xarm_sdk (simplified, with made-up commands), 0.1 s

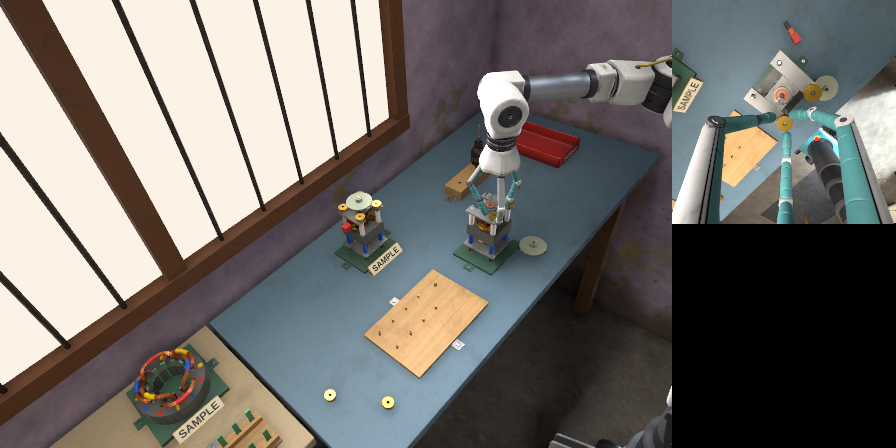R 523 -183 172, 0 0 -100, -98 -18 0, 28, tips 0 -20 198, 18 5 198, -16 14 199. Base. Camera 81 602 1004, 59 -43 -68, -69 -71 -15
arm.set_servo_cartesian([522.7, -183.1, 171.8, 179.9, 0.0, -79.6])
arm.set_gripper_position(134)
arm.move_thumb(0.0, -20.1, 198.1)
arm.move_index(18.4, 5.0, 198.4)
arm.move_middle(-15.9, 14.3, 198.9)
base.move(0.0, 0.0, 0.0)

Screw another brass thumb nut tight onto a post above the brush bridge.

arm.set_servo_cartesian([522.8, -184.0, 171.4, 179.9, 0.0, -50.6])
arm.set_gripper_position(140)
arm.move_thumb(0.0, -20.2, 198.1)
arm.move_index(19.4, 5.7, 198.0)
arm.move_middle(-16.2, 14.4, 198.8)
base.move(-0.1, 0.1, 0.0)
